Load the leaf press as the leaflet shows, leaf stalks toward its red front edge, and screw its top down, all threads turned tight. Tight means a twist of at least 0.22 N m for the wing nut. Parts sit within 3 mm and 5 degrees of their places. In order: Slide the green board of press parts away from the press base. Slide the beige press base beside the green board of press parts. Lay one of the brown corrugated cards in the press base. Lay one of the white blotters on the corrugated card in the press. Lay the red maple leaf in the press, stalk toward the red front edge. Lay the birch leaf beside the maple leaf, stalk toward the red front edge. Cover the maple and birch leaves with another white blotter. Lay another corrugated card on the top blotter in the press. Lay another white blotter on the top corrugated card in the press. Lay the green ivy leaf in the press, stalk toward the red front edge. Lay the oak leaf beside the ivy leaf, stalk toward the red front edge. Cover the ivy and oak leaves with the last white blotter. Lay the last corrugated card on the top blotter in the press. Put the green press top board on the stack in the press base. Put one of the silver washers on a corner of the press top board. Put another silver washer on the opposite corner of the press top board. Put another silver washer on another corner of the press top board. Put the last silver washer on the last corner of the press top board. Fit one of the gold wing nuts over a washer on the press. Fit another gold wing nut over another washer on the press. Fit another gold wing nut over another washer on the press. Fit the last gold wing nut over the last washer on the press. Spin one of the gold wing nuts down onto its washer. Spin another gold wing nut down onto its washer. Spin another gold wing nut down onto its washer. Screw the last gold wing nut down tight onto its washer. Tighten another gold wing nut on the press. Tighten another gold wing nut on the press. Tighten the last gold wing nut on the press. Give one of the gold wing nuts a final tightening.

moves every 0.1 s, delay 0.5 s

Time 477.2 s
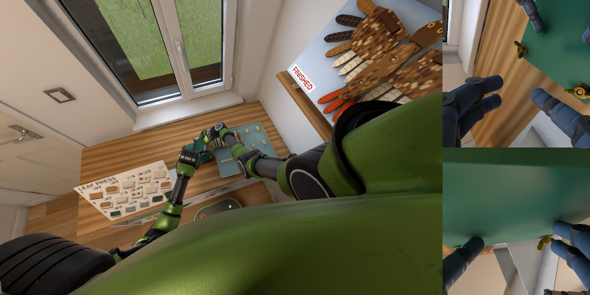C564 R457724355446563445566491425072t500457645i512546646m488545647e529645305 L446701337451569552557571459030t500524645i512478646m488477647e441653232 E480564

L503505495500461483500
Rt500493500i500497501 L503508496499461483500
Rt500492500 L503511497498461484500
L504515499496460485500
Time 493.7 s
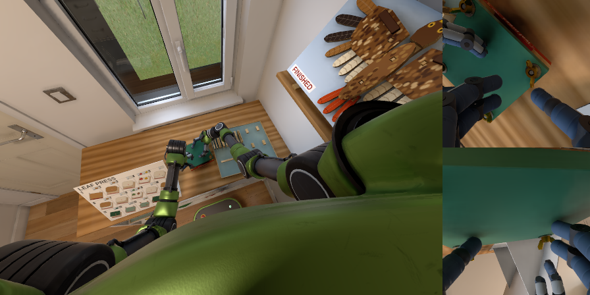C564 R457724356445563444565491425075t500453645i512545646m488545647e529644305 L446709334512590542466544417030t500524645i512477646m488477647e441653241 E480564

L490500524496460495500
L490500525495460495500
L491500524494460495500
L492500524494460495500
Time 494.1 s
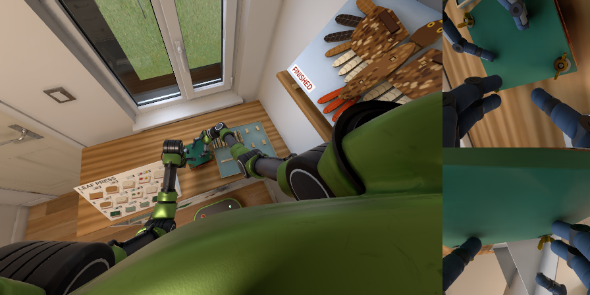C564 R457724355445563444565491425075t500453645i512545646m488545647e529644305 L443707341499587549504549413030t500524645i512477646m488477647e441653243 E480564

L492501524494460496500
L492503524494460496500
L491506523494460496500
L491512522494460496500
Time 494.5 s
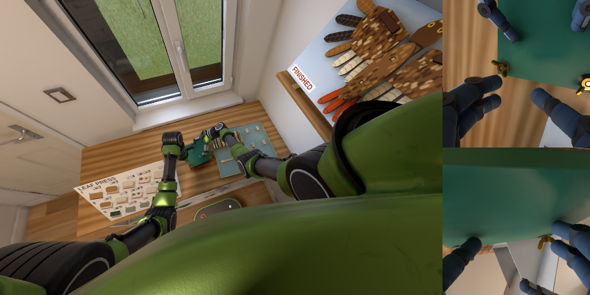C564 R457724355445563444565491425074t500454645i512545646m488545647e529644305 L439707349482591538550542424030t500524645i512477646m488477647e441651254 E480564

Rt500497500 L491522521495460496500
L493528517496464497500
L495522511498475498500
hold
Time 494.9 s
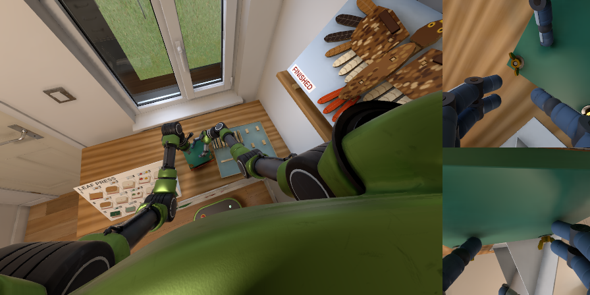C564 R457724355445562444565491425074t500454645i512545646m488545647e529644305 L436708357472594520581534453030t500524645i512477646m488477647e440647267 E480564

Rt500496501
hold
Ri500489500
hold
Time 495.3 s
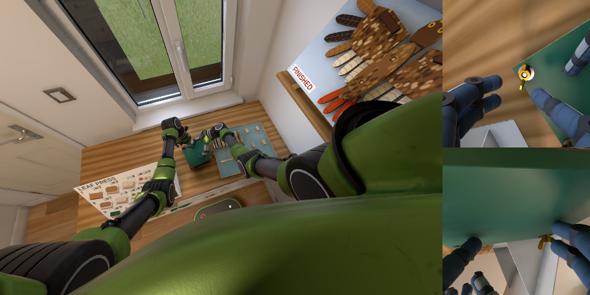C564 R457724355445562444565491425074t500454645i512546646m488545647e529644305 L434716361470595504594530485030t500524645i512477646m488477647e439642277 E480564

L500503501500505500500
Ri500489500 L500506501500511499500
L500510501500514499500
L500512501500512499500
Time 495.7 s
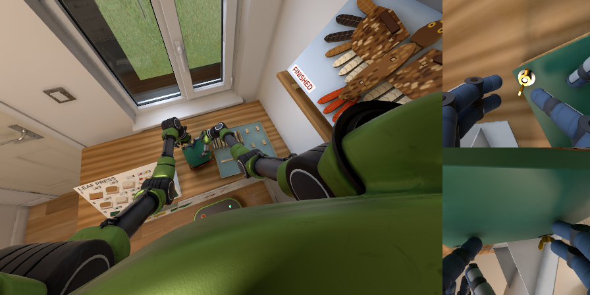C564 R457724355445562445565491425074t500454646i512546646m488545647e529644305 L434716362470595504594530487030t500524645i512477646m488477647e438642277 E480564

L500515501500508500500
Ri500488500 L500517501
Rt500495500 L500515500
hold
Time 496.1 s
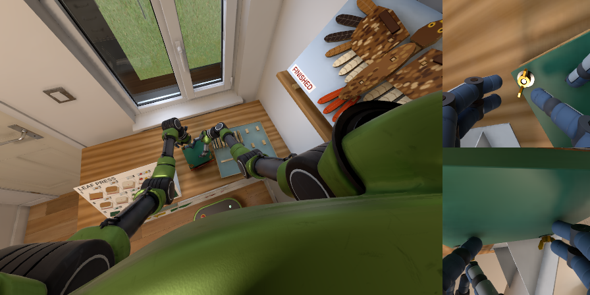C564 R457724355445562445565491425074t500454646i512546646m488545647e529644305 L434718362472596508593529476030t500524645i512477646m488477647e438642278 E480564

hold
hold
L499502500t500499500i500501500m500502500
L499503500499501500500t500496500i500505500m500505500
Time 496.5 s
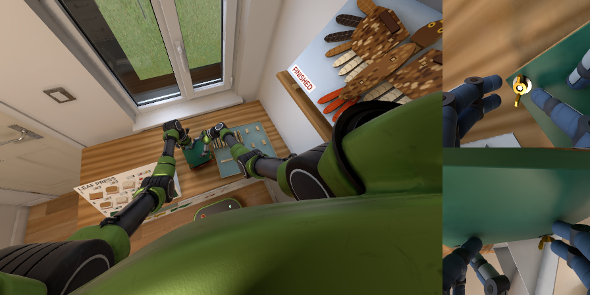C564 R457724355445562445565491425074t500454646i512546646m488545647e529644305 L434723362472596509591530472030t500524645i512477646m488477647e438641279 E480564

hold
Lt500496500i500505500m500505500
L499502501500500500500t500497501i500505500m500505500
Rt500496500 Lt500497501i500505500m500505500
Lt500496501i500505500m500505500
Lt500496500i500505500m500505500
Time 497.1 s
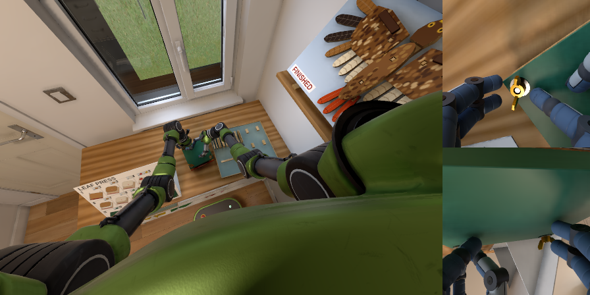C564 R457724355445562445565491425074t500454645i512545646m488545647e529644305 L434723362472596509591529471023t500521645i512480646m488480647e438640280 E480564

Lt500498500i500505500m500505500
Lt500501500i500505500m500505500
Lt500501500i500505500m500505500
Li500505500m500505500
